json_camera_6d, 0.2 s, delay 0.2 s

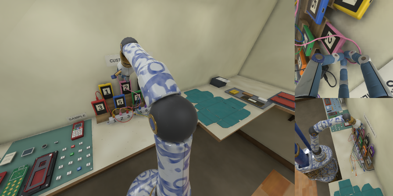R -144 -137 621, -30 25 92, -33 -93 15, 0, tips 0 -8 140, 8 3 147, -7 4 148. Base. Head -26 35. Camera 516, 0 -82 -57
{"arm": {"position": [-0.144, -0.137, 0.621], "rotation": [-0.895, 0.262, -0.361, -0.332, -0.932, 0.146], "gripper": 0.000, "thumb": [0.000, -0.008, 0.140], "index": [0.008, 0.003, 0.147], "middle": [-0.007, 0.004, 0.148]}, "base": [0.000, 0.000, 0.000], "head": [-0.456, 0.607]}

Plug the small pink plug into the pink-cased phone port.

{"arm": {"position": [-0.144, -0.138, 0.622], "rotation": [-0.895, 0.262, -0.361, -0.332, -0.932, 0.147], "gripper": 0.009, "thumb": [0.000, -0.009, 0.141], "index": [-0.008, -0.005, 0.136], "middle": [0.010, -0.006, 0.136]}, "base": [0.000, 0.000, 0.000], "head": [-0.456, 0.607]}
